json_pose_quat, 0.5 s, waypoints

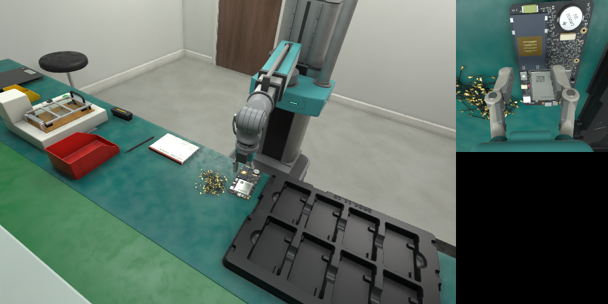R 617 102 782, 0 0 -100, -12 99 0, 37. Camera 1171 315 1348, -69 -34 -64, -50 86 8
{"arm": {"position": [0.617, 0.102, 0.782], "rotation": [0.002, 0.060, -0.998, -0.001], "gripper": 0.037}}

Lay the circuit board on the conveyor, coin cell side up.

{"arm": {"position": [0.617, 0.102, 0.772]}}
